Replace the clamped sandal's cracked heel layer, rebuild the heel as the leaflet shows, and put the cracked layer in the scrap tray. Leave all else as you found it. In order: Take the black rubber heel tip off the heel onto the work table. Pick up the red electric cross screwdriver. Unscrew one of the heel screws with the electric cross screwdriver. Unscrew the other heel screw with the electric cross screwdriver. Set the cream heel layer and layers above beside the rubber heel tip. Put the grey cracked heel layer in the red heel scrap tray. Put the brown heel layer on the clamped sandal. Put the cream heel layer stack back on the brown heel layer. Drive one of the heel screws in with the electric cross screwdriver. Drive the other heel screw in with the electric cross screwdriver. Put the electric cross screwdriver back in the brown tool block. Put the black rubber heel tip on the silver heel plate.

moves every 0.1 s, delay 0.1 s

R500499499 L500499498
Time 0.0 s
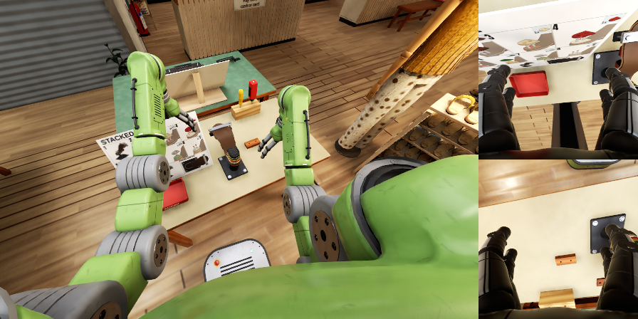C557 R539639355500600500404500471126t518426647i518574647m482574647r482426647e541604283 L431623368500600500596500529126t518574647i518426647m482426647r482574647e439588296

R500497499 L500497498
R500491498e500492501 L500491499e500492502
R500482498e500484501 L500482499e500484502
R500475499e500479502 L500475498e500477501
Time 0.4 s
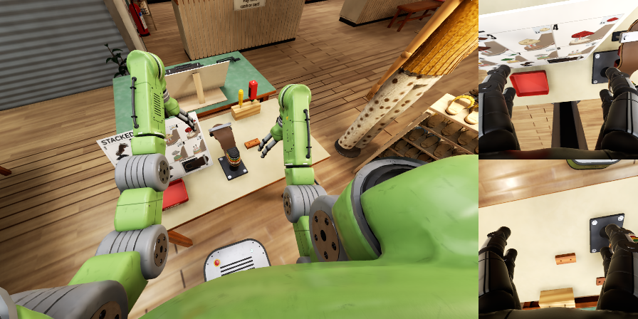C557 R539638355500600500404500471126t518426647i518574647m482574647r482426647e541604283 L431622368500600500596500529126t518574647i518426647m482426647r482574647e439588296

R500475498e500479502 L500474497e500476501
R499477498e500479502 L499476498e499477501
R499477499e500479502 L499477499e499478502
R500476499e500479502 L500477499e500477501
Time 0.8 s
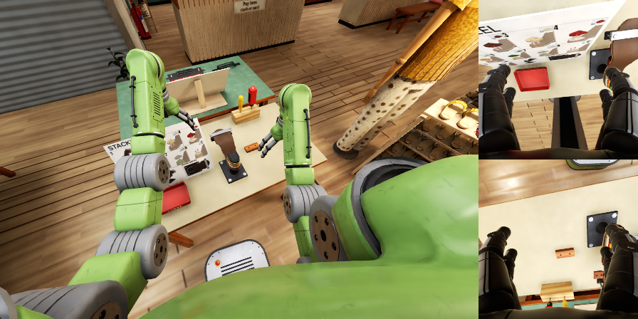C557 R539638355500600500404500471126t518426647i518574647m482574647r482426647e541605283 L431621368500600500596500529126t518574647i518426647m482426647r482574647e439588296

R500477499e500479501 L500477498e500478501
R500480498e500480501 L500481498e500482501
R500487498e500487501 L500488498e499488501
hold
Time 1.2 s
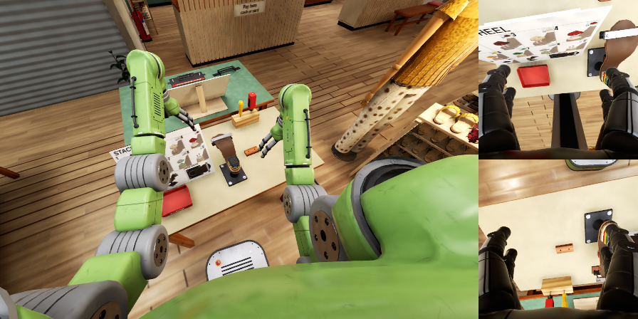C557 R539638355500600500404500471126t518426647i518574647m482574647r482426647e541604283 L431622368500600500596500529126t518574647i518426647m482426647r482574647e439588296

hold
hold
hold
hold
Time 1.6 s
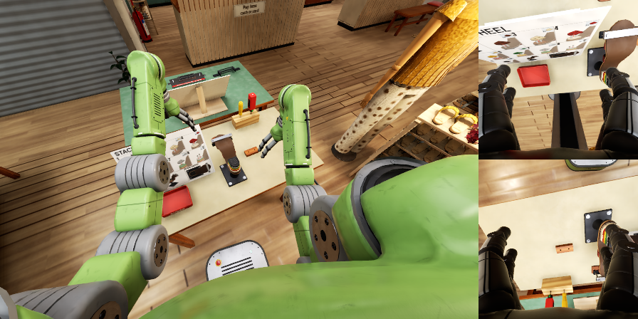C557 R539638355500600500404500471126t518426647i518574647m482574647r482426647e541604283 L431622368500600500596500529126t518574647i518426647m482426647r482574647e439587296

B500499501
B501494504
B503487509
B504480514
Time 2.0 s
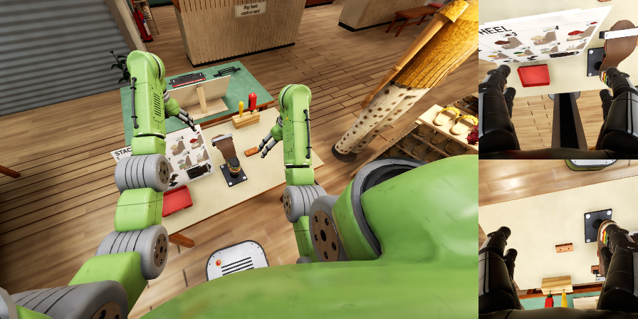C557 R539638355500600500404500471126t518426647i518574647m482574647r482426647e542604283 L431622368500600500596500529126t518574647i518426647m482426647r482574647e440587296

B506474519
B507468524
B509461528
L501499499 B510456532
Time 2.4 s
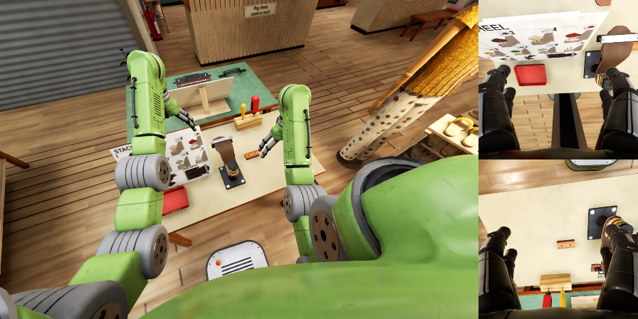C557 R539638355500600500404500471126t518426647i518574647m482574647r482426647e540604282 L431622368500600500596500529126t518574647i518426647m482426647r482574647e439587296

R501500499 B511452535
B512448538
B513444541
B514441543
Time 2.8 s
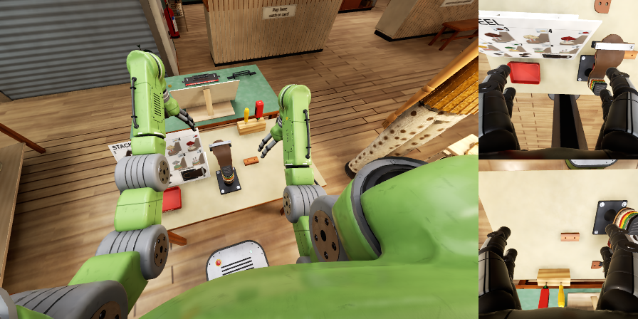C557 R539638356500600500404500471126t518426647i518574647m482574647r482426647e539604282 L431622368500600500596500529126t518574647i518426647m482426647r482574647e438587296

B514439544
B515438545
B515438545
B514439544
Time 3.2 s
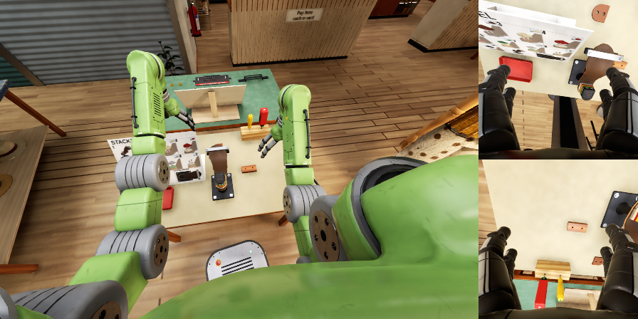C557 R539638355500600500404500471126t518426647i518574647m482574647r482426647e539604281 L431622368500600500596500529126t518574647i518426647m482426647r482574647e437587296

B514440544
B514442543
B513445540
B512449537
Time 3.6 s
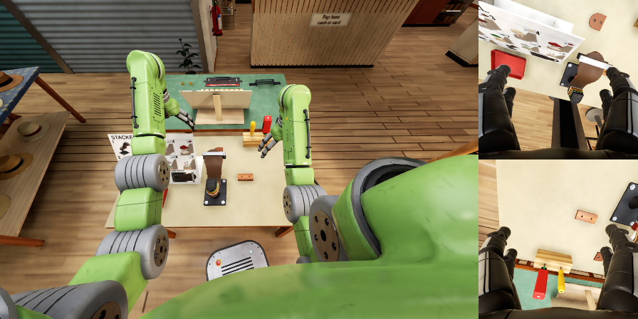C557 R539638355500600500404500471126t518426647i518574647m482574647r482426647e539604281 L431622368500600500596500529126t518574647i518426647m482426647r482574647e437587295

B511453534
B510458531
B508463527
B506469523
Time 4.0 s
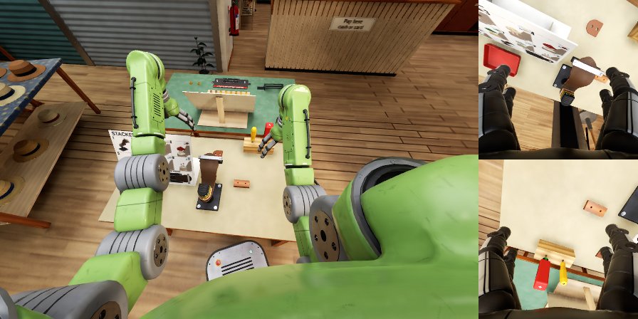C557 R538639355500600500404500471126t518426647i518574647m482574647r482426647e539604281 L430622367500600500596500529126t518574647i518426647m482426647r482574647e437587295

B505476518
B504483513
B502489508
hold
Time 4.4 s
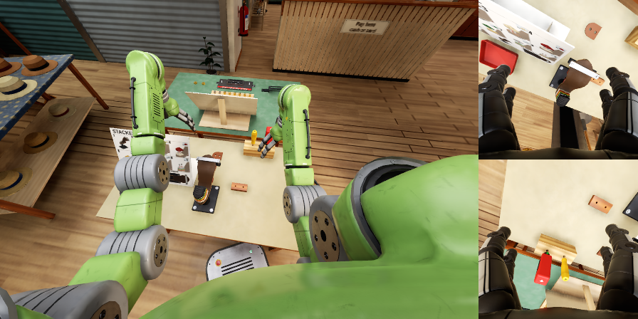C557 R538639355500600500404500471126t518426647i518574647m482574647r482426647e539604282 L430622367500600500596500529126t518574647i518426647m482426647r482574647e438587295

hold
R499498499 L499499496500499500500t500499500i500501500m500501500r500499500
R499498507500498500500t500506500i500494500m500494500r500506500 L501502493500493500500t500494500i500506500m500506500r500494500
R500498517500495500500t500512500i500489500m500489500r500511500 L504506490500486500500t500488500i500512500m500512500r500488500
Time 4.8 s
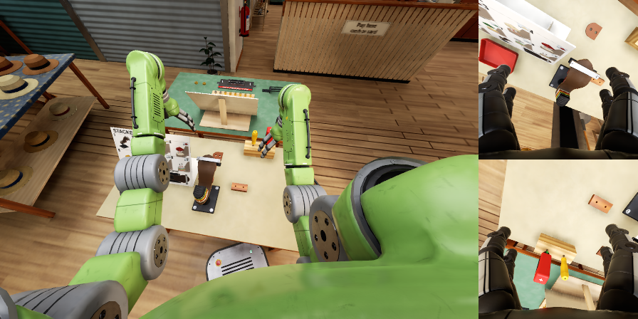C557 R539638356500600500404500471126t518426647i518574647m482574647r482426647e541604283 L431622367500600500595500531126t518573647i518427647m482427647r482573647e439587296

R500498530500493500500t500511500i500489500m500489500r500511500 L506511485500477500500t500489500i500512500m500512500r500488500
R500497540500491500500t500509499i500489499m500489499r500511499 L508515480500469500500t500491500i500511500m500511500r500489500e504512481
R499495545501489500500t500506500i500489500m500489500r500511500e499488543 L509517477500465500500t500494500i500511500m500511500r500489500e505510477
R498494547502488500500t500505500i500489500m500489500r500511500 L508517475499463500500t500495500i500511500m500511500r500489500e505510476
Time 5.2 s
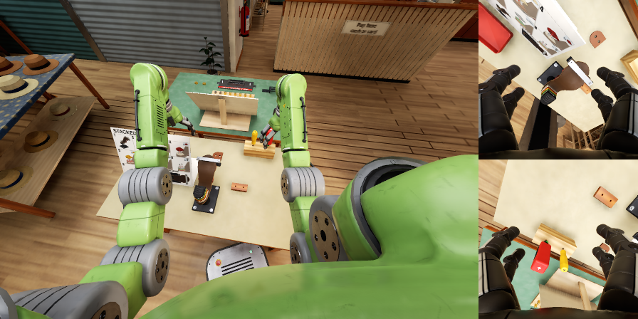C557 R538638370500600498408499460103t518440647i518559647m482559647r482441647e540602295 L433628360500600501577500564103t518560647i518441647m482441647r482559647e440592289

R498494547502488500500t500506500i500488500m500488500r500512500 L507517473499463500500t500495500i500511500m500511500r500489500e504511477
R498495547502488500500t500507500i500489500m500489500r500511500e499481542 L507517474499463499500t500493500i500511500m500511500r500489500e504510476
R498494545502488500500t500508500i500490500m500490500r500510500 L508516475500463499500t500492500i500511500m500511500r500489500e504509477
R498495542503490500500t500508500i500495500m500495500r500505500 L508517475499463500500t500491500i500505500m500505500r500495500e504511478
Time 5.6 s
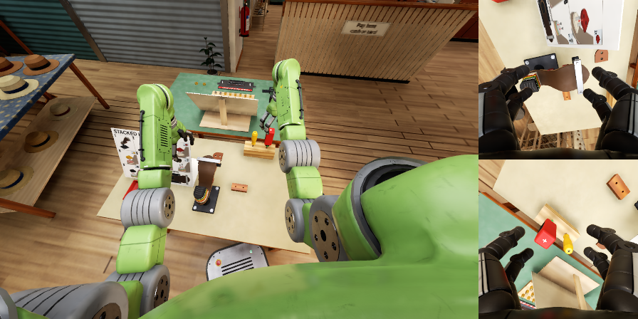C557 R538638391500600498417499444082t518448647i518546647m482546647r482454647e540595314 L437637350500600501532499595082t518553647i518454647m482454647r482546647e443599278

R499496532503492500500t500508500i500496500m500496500r500504500 L508518474499463500500t500491500i500504500m500504500r500496500e504513478
R499496521502494500500t500504500i500499500m500499500r500501500 L508516475499463500500t500492500
R499497509t500503500i500489499m500489499r500511499 L508516474499462499500t500498500i500511499m500511499r500489499
R499498501t500500499i500499500m500499500r500501500 L508517474499462499500t500500499i500501500m500501500r500499500e503517480
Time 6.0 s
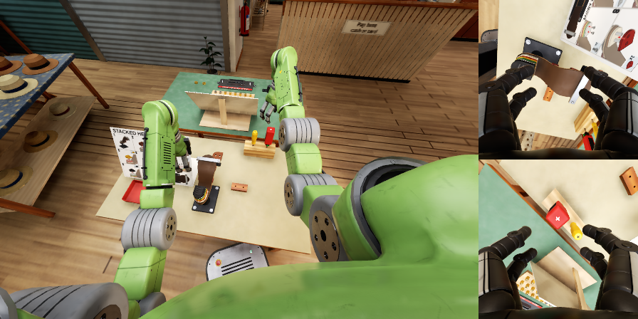C557 R538635403500600499424499435070t518456647i518541647m482541647r482459647e540586327 L441642339500600501477499597067t518542647i518459647m482459647r482541647e445603266

Rt500502500i500498500m500498500r500502500 L508518474499463500500t500496499i500504499m500504499r500496499e503514478
Rt500503500i500504500m500504500r500496500 L508517475499463500500t500497500i500496500m500496500r500504500
L508517476499463500500e502514479
Rt500502500 L507517476499463500500
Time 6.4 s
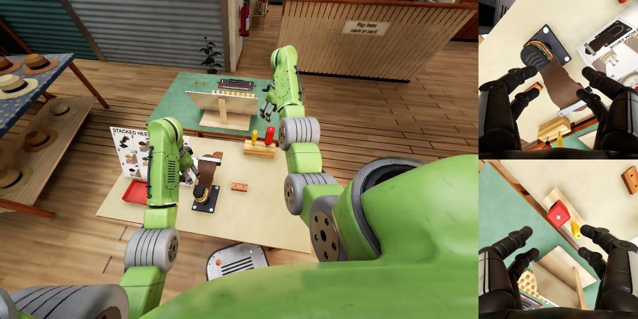C557 R538634404500600500424500435065t518458647i518539647m482539647r482461647e540586328 L444649329500600501428500570061t518540646i518463646m482463646r482537646e446610257

L507517477500464500500e502510478
L507515478500467499500e501507478
L506512482500474499500
L504508487499482500500
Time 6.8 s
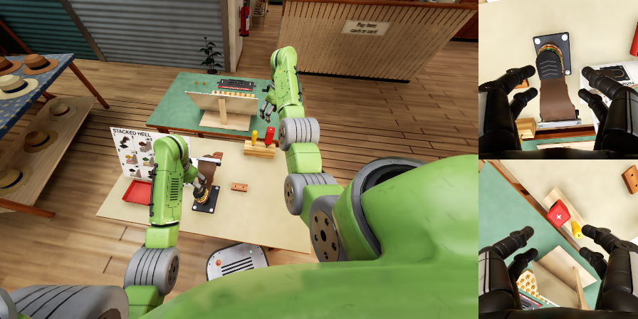C557 R537635404500600500424500435065t518459646i518540646m482540646r482460646e540586328 L448657320500600501403500526063t518540647i518461646m482461646r482539646e447615246

L501504494499491500500
L500501498
hold
hold
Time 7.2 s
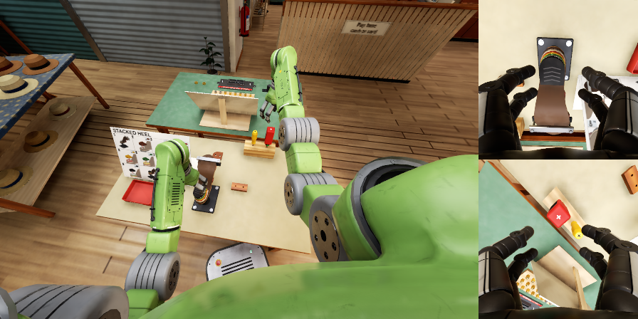C557 R537634404500600500424500435065t518459646i518540646m482540646r482460646e540586328 L448658318500600500401500514063t518540647i518461646m482461646r482539646e447617244

hold
hold
L500499498
R499498497 L500499497
hold
